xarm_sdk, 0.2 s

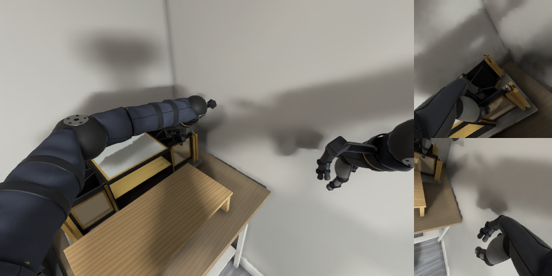R 520 -200 253, 0 0 -100, 99 17 0, 17, tips 15 31 124, 24 63 125, 7 63 125, -10 40 66, -21 39 59. L 704 270 164, 0 5 -100, -49 -87 -4, 0, tips 15 -38 125, 24 -53 126, 7 -53 126, -10 -43 56, -22 -42 51. Base. Head 13 35. Camera 136 20 609, 80 19 -57, 23 -97 0
right.set_servo_cartesian([519.8, -199.7, 252.8, -179.9, -0.3, 99.9])
right.set_gripper_position(149)
right.move_thumb(15.1, 31.2, 123.9)
right.move_index(24.1, 63.0, 125.2)
right.move_middle(6.5, 63.2, 125.1)
right.move_ring(-9.7, 40.5, 65.9)
right.move_little(-21.0, 39.0, 59.5)
left.set_servo_cartesian([704.4, 270.0, 164.5, -177.5, 1.6, -29.5])
left.set_gripper_position(3)
left.move_thumb(15.4, -37.9, 124.9)
left.move_index(24.0, -53.1, 126.2)
left.move_middle(6.8, -53.5, 125.8)
left.move_ring(-10.2, -43.0, 56.2)
left.move_little(-21.9, -41.5, 50.7)
base.move(0.0, 0.0, 0.0)
head.move(13.4, 35.0)

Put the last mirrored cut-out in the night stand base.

right.set_servo_cartesian([519.5, -199.6, 252.6, -179.9, -0.3, 99.9])
right.set_gripper_position(150)
right.move_thumb(15.0, 31.3, 124.0)
right.move_index(24.0, 63.4, 125.2)
right.move_middle(6.5, 63.6, 125.1)
right.move_ring(-9.8, 40.6, 65.4)
right.move_little(-21.2, 39.4, 59.3)
left.set_servo_cartesian([704.8, 270.1, 147.4, -177.5, 1.5, -29.5])
left.set_gripper_position(0)
left.move_thumb(17.1, -48.6, 121.7)
left.move_index(23.1, -47.2, 124.3)
left.move_middle(6.0, -49.0, 124.2)
left.move_ring(-10.6, -42.4, 55.9)
left.move_little(-21.5, -41.5, 50.7)
